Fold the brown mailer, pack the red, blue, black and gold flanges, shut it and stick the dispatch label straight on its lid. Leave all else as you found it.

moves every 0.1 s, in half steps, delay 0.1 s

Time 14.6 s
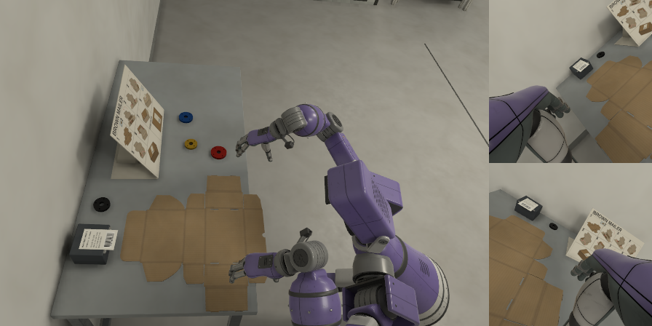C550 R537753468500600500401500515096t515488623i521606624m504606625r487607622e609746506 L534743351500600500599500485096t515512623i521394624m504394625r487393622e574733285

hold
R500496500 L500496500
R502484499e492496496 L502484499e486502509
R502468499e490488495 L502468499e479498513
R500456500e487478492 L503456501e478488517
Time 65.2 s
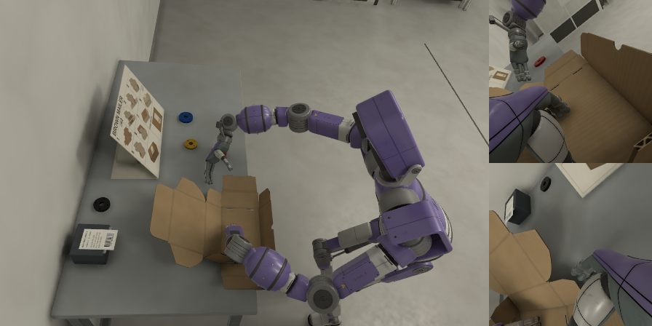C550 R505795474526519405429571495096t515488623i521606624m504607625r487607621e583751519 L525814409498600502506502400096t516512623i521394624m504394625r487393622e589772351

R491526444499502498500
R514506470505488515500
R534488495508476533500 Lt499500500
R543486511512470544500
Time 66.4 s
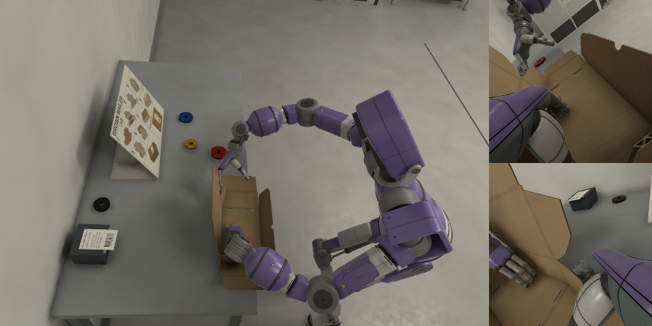C550 R523800469543564436411518458096t515488623i521607624m504607625r487607621e593751531 L525814409498600502506502400096t515512623i521394624m504394626r487393622e589772351

R516506499524458536500i500496501
R511504496525462534500
R513502494526460536500i500496501 Lm497497500
R510500480527452546500e497484503
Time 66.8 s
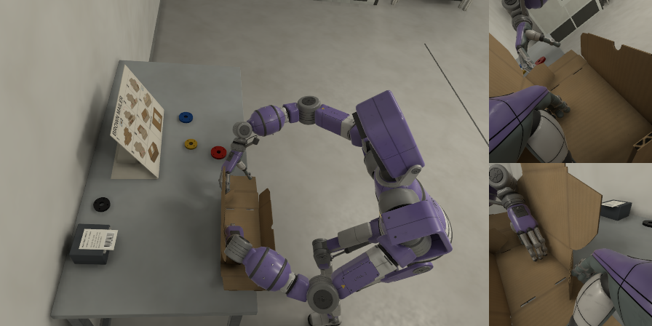C550 R527802471537585462424505436096t515488623i521605624m504607625r487607621e594749532 L525814409498600502506502400096t515512623i521394624m504394626r487393622e589772351

R505500463528442556500e493484498
R491502452527440559500 Lt501500500
R478504450523444553500i502500500
R468510452516450545500i501501500
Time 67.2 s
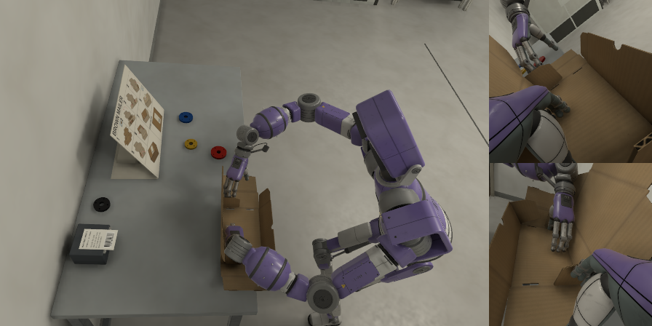C550 R527802465510599491454496411096t515488623i520602625m504606625r487607621e593747532 L525814409498600501506501400096t515512623i521394624m504393624r487393622e589772351

R465514457511458534500i500503500 Lm497497502
R465520463507470523500
R467520469507480515500
R469524474507486508500i500501500r501502500
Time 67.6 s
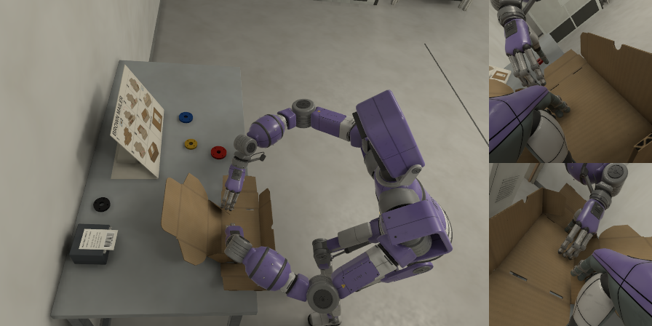C550 R520805456484599500484497401096t515488623i521605624m504606625r487605622e587749525 L525814409498600501506501400096t515512623i521394624m504393625r487393622e589772351

R467526477506488506500
R474522485r500502500
R488512495
R512490513497506497500
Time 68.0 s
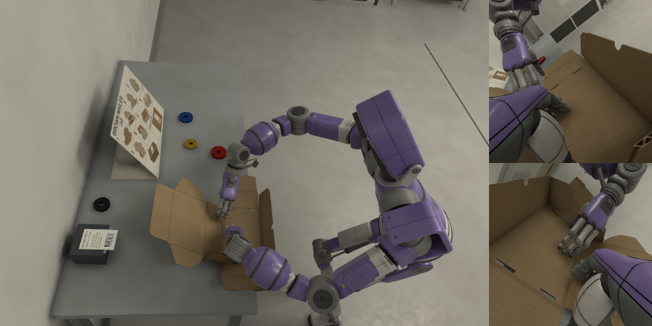C550 R514809451479598502493500400096t515488623i521606624m504606625r488607622e582752517 L525814408498600502506502400096t515512623i521394624m504393625r487393622e589772351

R532472530493514492500e526478548
R541470544492528482500
R544476553488540470500
R538486559481552454500r500499500
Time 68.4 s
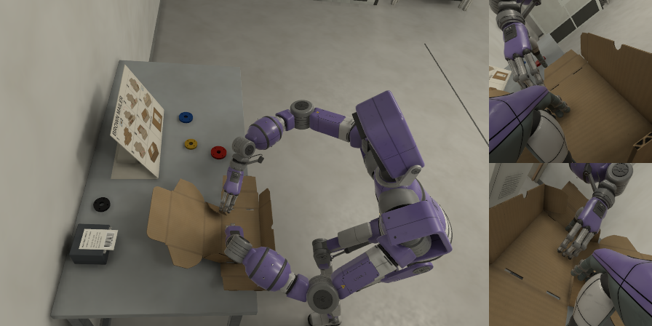C550 R520804457485599500482497402096t515488623i521606624m504606625r488608622e587748525 L525814408498600502506502400096t515512623i521394624m504393625r487393622e589772350

R534488567477562440500
R525466572474556443500
R523440579474546452500
R538436572477536467500
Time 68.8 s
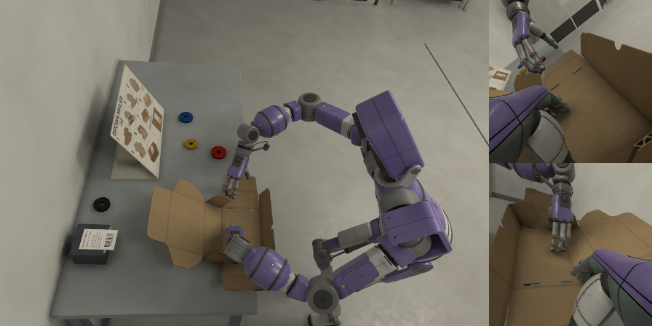C550 R529801468516598487447497415096t515488623i521606624m504606625r488607622e595746534 L525814408498600502506502400096t515512623i521394624m504393625r487393622e589772350

R560456556482530483500e581466558
R588494526491516505500 Lm496497502
R612522502501506523500
R624538488506500532500
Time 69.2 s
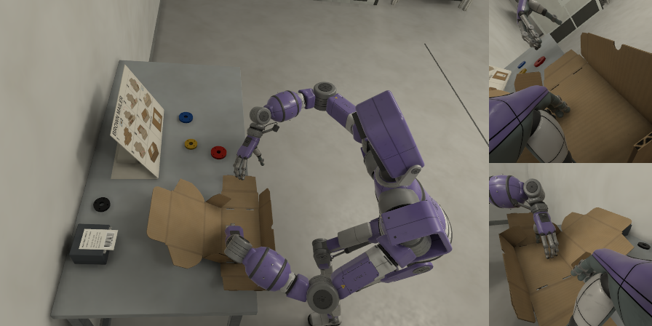C550 R542790480525591467427495432096t515488623i521606624m504607625r488607622e612740546 L525814409498600502506502400096t515512623i521394624m504394625r487393622e589772351

R613536487504498532500
R570524490502496518500
R524508497 Lm497497501
hold
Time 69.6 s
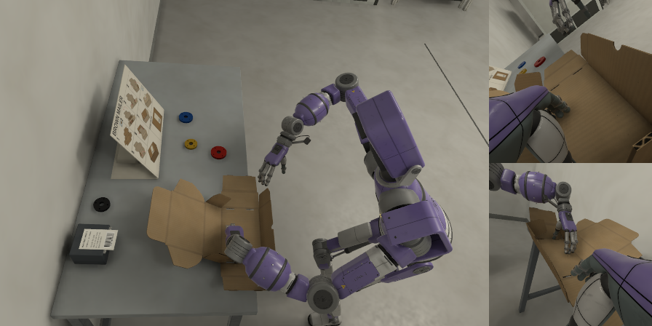C550 R565796478506595470429482432096t515488623i521606624m504607625r488607622e633733553 L526814408498600502506502400096t515512623i521394624m503394626r487393622e589772351

R494502502500500500500
R496502499500500500500
hold
Lm497497500
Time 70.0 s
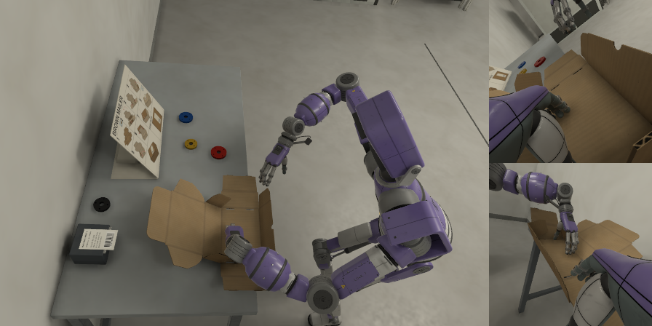C550 R565796478505595470429482431096t515488623i521606624m504607625r488607622e633732553 L525814408498600502506502400096t515512623i521394624m504394626r487393622e589772350

R496502501
R499504503
R537520497502500512500
R581540491506500525500
R577546486503500522500 Lt499500500
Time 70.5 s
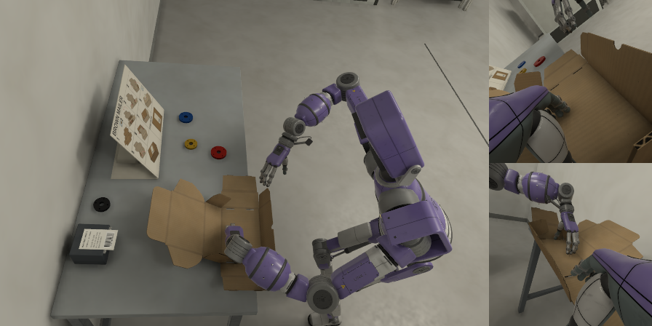C550 R567798478503595470430481431096t515488623i521606624m504607625r488607622e636731553 L525814409498600502506502400096t516512623i521394624m504393625r487393622e589772351

R541546483499500511500
R514552483 Lm497498502
R508554485500498500500
R505552488
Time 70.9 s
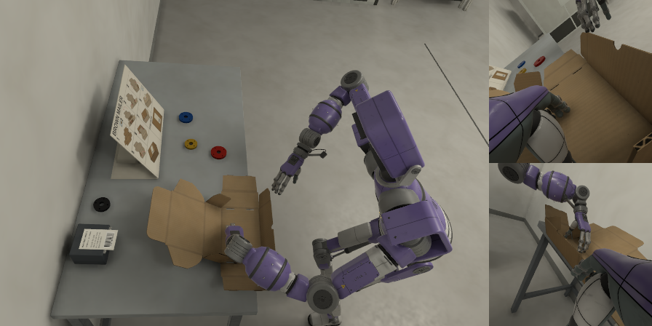C550 R579808475492596472432474431096t515488623i521606624m504607625r488607622e639730554 L525814409498600501506501400096t515513623i521394624m504393625r487393622e589772351

R502550487
R498540488
R496522495
hold
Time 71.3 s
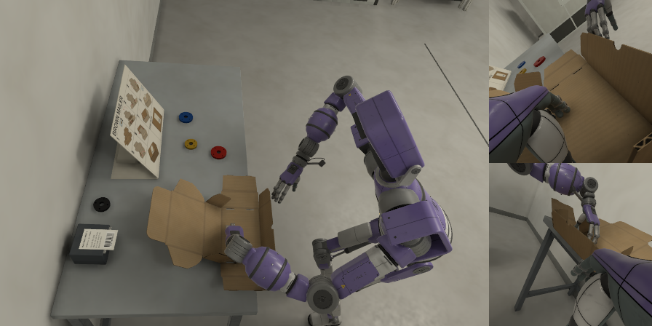C550 R580818472493596471433474430096t515488623i521606624m504607625r488607622e634737553 L525814409498600502506502400096t515513623i521394624m504394625r487393622e589772351

Lm497497502
hold
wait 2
R498502501
R496502501
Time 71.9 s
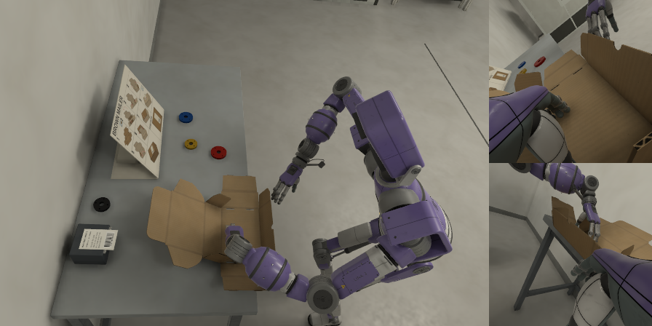C550 R580819472492596472433474430096t515488623i521606624m504607625r488607622e634737553 L525814409498600502506502400096t515513623i521394624m504394626r487393622e589772351

R487494504 Lm497497501
R474486510502500499500
R466482513
R466480513
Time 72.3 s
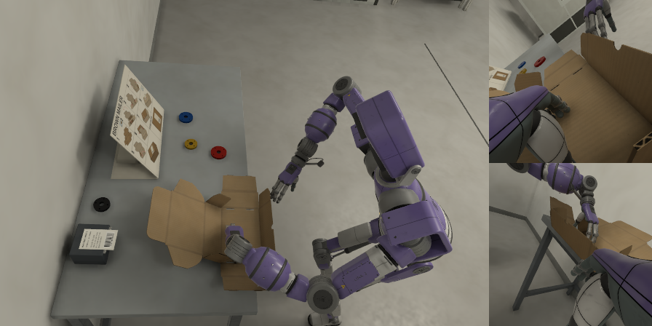C550 R577817473492596472433474431096t515488623i521606624m504607625r488607622e634737553 L525814409498600502506502400096t515513623i521394624m504394626r487393622e589772350

R462478512499498498500e487490500 Le495500510
R440472511501498496500
R418466505501498496500
R417474491501498491500
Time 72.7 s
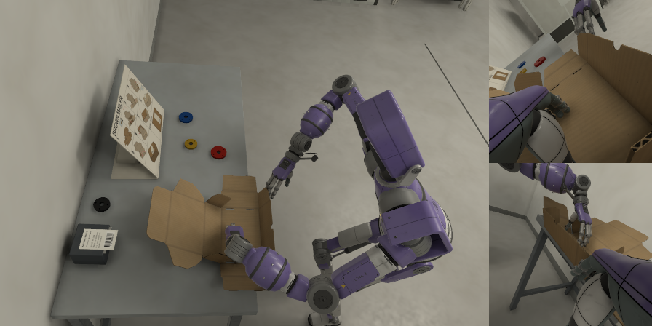C550 R569812475494596473433476430096t515488623i521606624m504607625r488607622e631735552 L525814408498600502506502400096t515513623i521394624m504393626r487393622e589772351

R426484478503502489500
R440488471506506486500 Lm497497500
R456488468508508485500
R469490464510510484500e445498478
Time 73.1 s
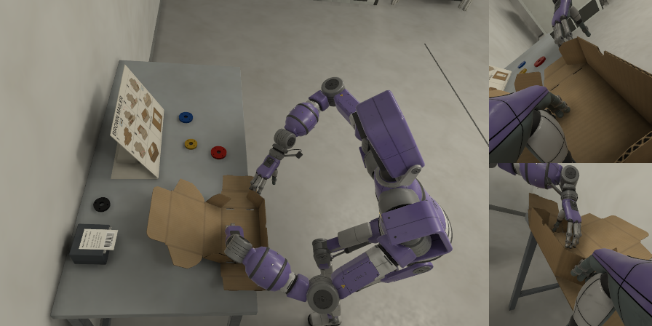C550 R554808471502597475431483430096t515488623i521606624m504605626r488607622e618737549 L525814408498600502506502400096t515513623i521394624m504393625r487393622e589772351

R479492461510510484500e447492477 Lt501500500
R484494455512510486500i500503499e445498473
R491494451511510488500e449502472 Lm497498502
R502496447508510491500i501503499 Lt501499500
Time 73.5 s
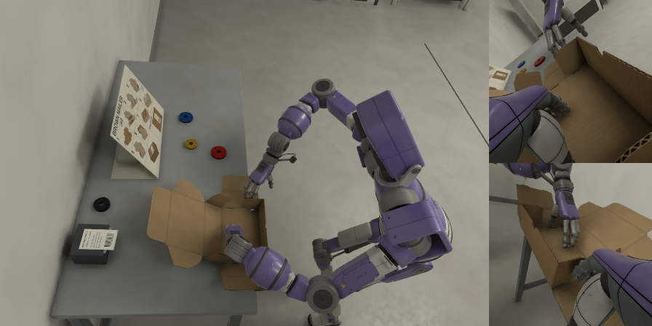C550 R550805463511598482425496434096t515488623i521604625m504606625r488607622e607737544 L525814409498600501506501400096t515513623i521394624m504393624r487393622e589772351

R511498450505508494500i501503499
R522502451505506494500
R530506457505506494500
R535512466503506495500
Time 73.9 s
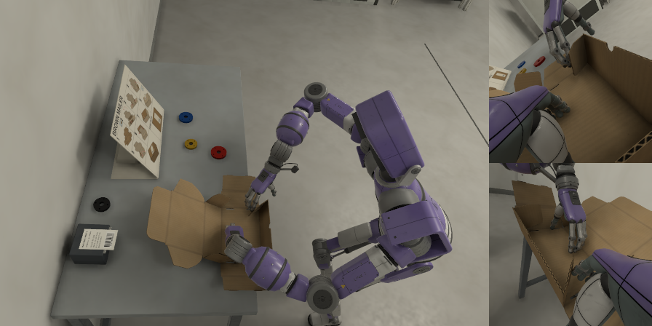C550 R553805452515598486421504439096t515488623i521607624m504606625r488607622e599738539 L525814409498600501506501400096t516512623i521394624m504393625r487393622e589772351

R538514473i501500500 Lt499500500m497498502
R526512483501500497500i501499500
R506506498
R473496519498496501500
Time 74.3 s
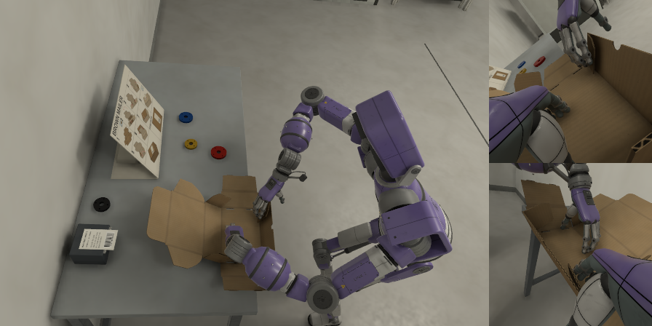C550 R560806447517598487419506441096t515488623i521607624m504606625r488607622e597741537 L525814409498600501506502400096t515512623i521394624m504394625r487393622e589772351

R446488542495494504500i501499501
R444490560494492506500i500498501
R460500572494490508500e538480528
R481506573491488511500e553486534
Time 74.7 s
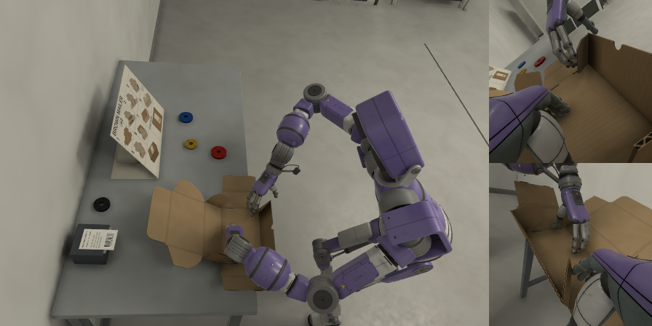C550 R553805454515598485421503438096t515488623i522607624m504606625r488607622e600739540 L525814409498600502506502400096t515512623i521394624m504393625r487393622e589772351

R498498572488488514500i499500500e564488536
R505466576489492512500
R503438577485496507500
R486434555472502496500
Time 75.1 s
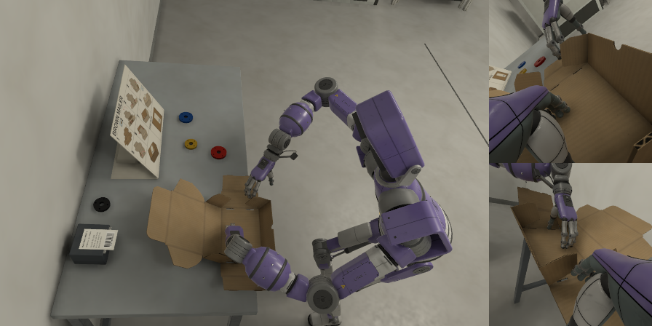C550 R551802469508598479426491433096t515488623i521606624m504606625r488607622e613735547 L525814409498600502506502400096t515512623i521394624m504394625r487393622e589772351

R468446531454510487500
R451464505438518478500 Lm498498502
R444480489431522474500
R446488482438520476500
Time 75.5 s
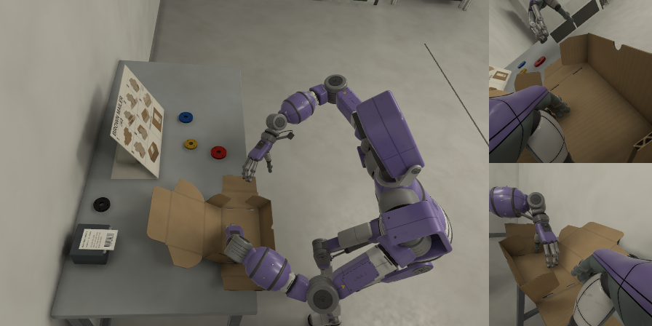C550 R546790476512586450421478443096t515488623i521606624m504607625r488607622e620735550 L525814409498600502506502400096t515512623i521394624m504394625r487393622e589772351

R454492481447518479500e480554483
R460492479449518478500e488570481
R460494479447518477500e496592474 L502528499
R457494478445518478500e501606464 Lm497498501
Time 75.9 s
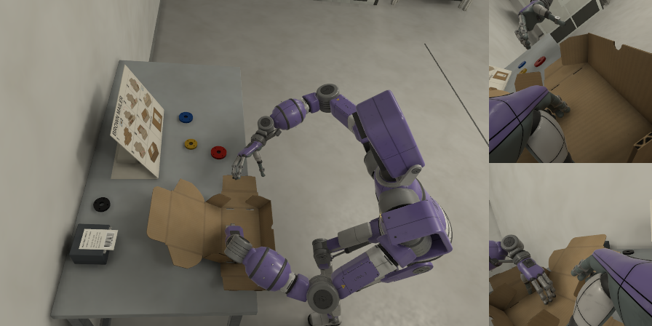C550 R537786470514556418410472465096t515488623i521606624m504607625r488607622e615746546 L525814408498600502506502400096t515512623i521394624m504393626r487393622e589772351

R455496477440520477500e506612452
R453496471433522473500e509620436
R453498458435522474500e509618422
R459506437454516481500e500600416
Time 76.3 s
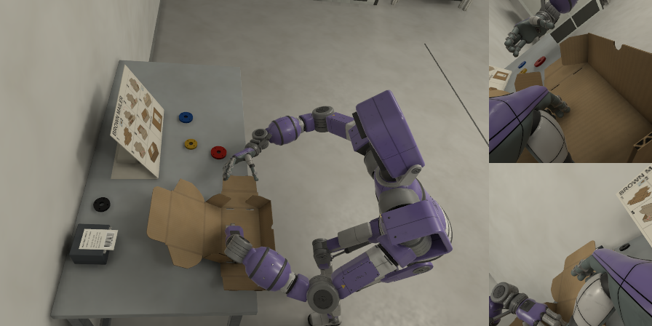C550 R527782465508513401403479490096t515488623i521606624m504607625r488607622e615769536 L525814409498600502506502400096t515512623i521394624m504394625r487393622e589772351

R467512422473510488500e492578416
R476514426e490556430
R487512445e493536452
R495510470e496518474 Lm497498501
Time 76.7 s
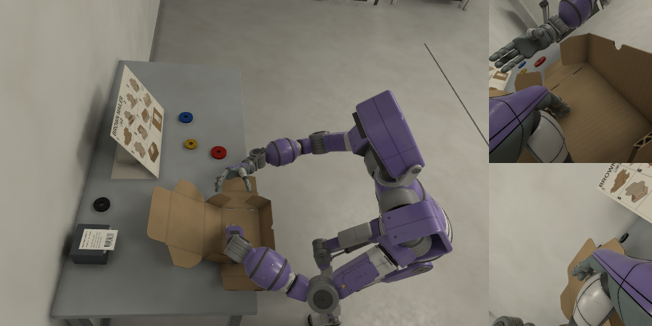C550 R521782452500490401401488501096t515488623i521606624m504607625r488607622e614786520 L525814409498600502506502400096t515512623i521394624m504393625r487393622e589772351

Re500504494
R496502499
hold
hold
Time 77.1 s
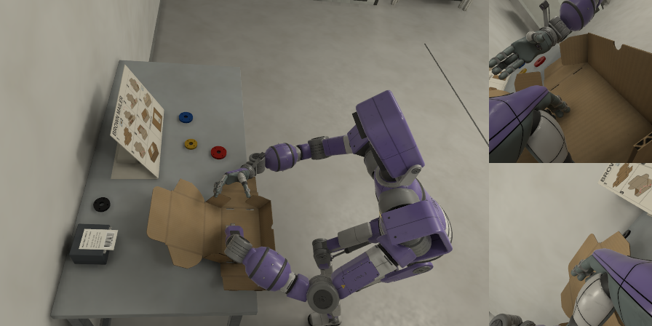C550 R520784447500490400401488502096t515488623i521606624m504607625r488607622e614789516 L525814409498600502506502400096t515512623i521394624m504394625r487393622e589772351

hold
hold
R481526500 L502526499488498502500
R468546498e481522447 L504526499488498508500
R473548496498500494500e489522453 L504524499487498511500
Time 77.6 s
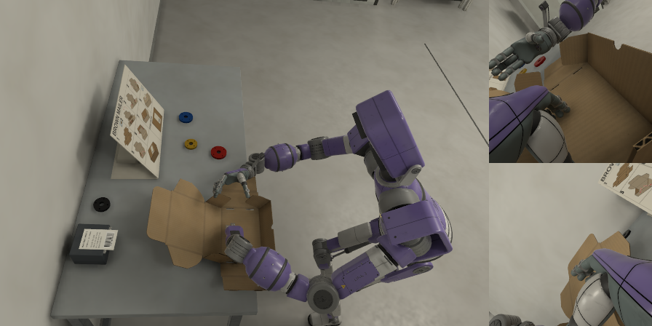C550 R519785447500490400401488502096t515488623i521606624m504607625r488607622e613789515 L525814409496600501506502400096t515512623i521394624m504394625r487393622e589773350

R493536498500502485500e503510484 L504524499487498512500
R515510501500502481500e521496525 L502522499489498512500
R534492502500500479500 L501520497488498510500
R549490501r497497501 L499520498489498506500
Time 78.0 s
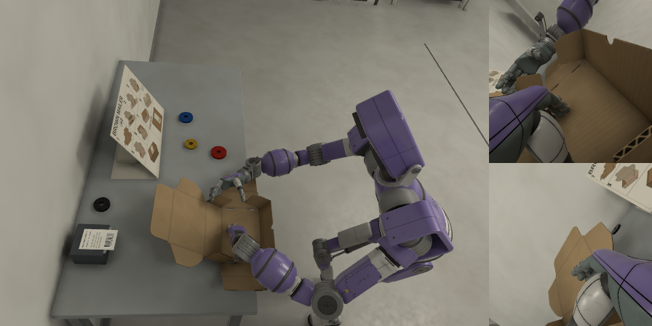C550 R517791446498490401400495502096t515488623i521606624m504607625r490609621e613791511 L526814409485599500506501400096t515512623i521394624m504394625r487393622e593774347

R556498499499500492500t500502501i500498501m500497500r497494501
R543504497r497493501
R527508498t500504502i500496501r496495501 L499518498
R518510496t500506502i500498501m500501500r497497500 L504506499
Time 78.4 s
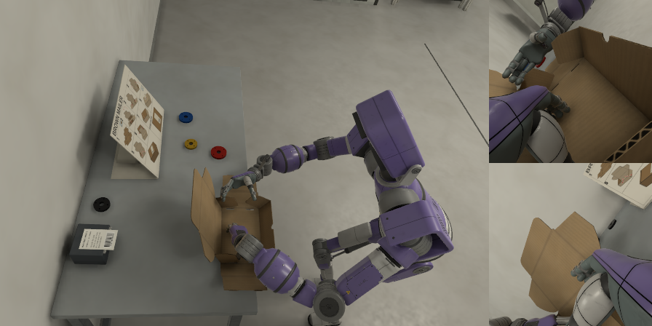C550 R527789446497490401400500503096t515489623i521604625m504604625r491604621e622790518 L526814409481598499506501400096t515512623i521394624m503393625r487393622e594775346

R516508497t500513502i500496501m500499500r497496500 L510490497
R510508497t501525503i500491502m500494501 L514476498m501500501
Rt501528501i500488502m500492501r497499500 L515460500m502501500
R499506498499500498500t501534497i500484501m500489500r497499500 L511430501m502502499
